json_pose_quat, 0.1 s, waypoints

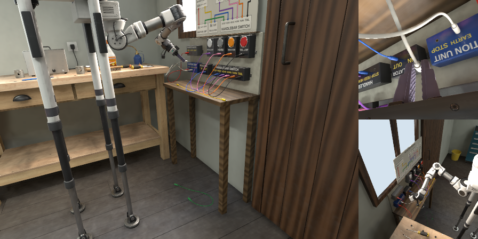R 759 166 941, 63 -35 -69, 49 87 1, 11. Base. Camera -113 -1271 1061, 46 82 -33, 86 -50 -5
{"arm": {"position": [0.759, 0.166, 0.941], "rotation": [0.382, 0.232, 0.890, -0.096], "gripper": 0.011}, "base": [0.000, 0.000, 0.000]}

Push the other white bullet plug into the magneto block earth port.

{"arm": {"position": [0.808, 0.219, 0.986], "rotation": [0.397, 0.043, 0.917, -0.015], "gripper": 0.000}, "base": [-0.001, -0.001, 0.000]}
